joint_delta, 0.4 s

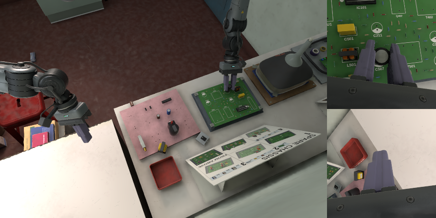R joints -11 66 -36 136 -6 -65 -62, 358 -274 274, 59 -6 -80, -56 -75 -36, 0. L joints 48 62 -121 83 19 -4 -104, 406 385 71, 56 -30 -77, -47 -88 1, 23. Torso joints 612. Base. Camera 697 -187 970, -37 24 -90, 55 84 0

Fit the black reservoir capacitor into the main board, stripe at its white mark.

R500501500500500500501501 L493493501490506503502477 B500500500
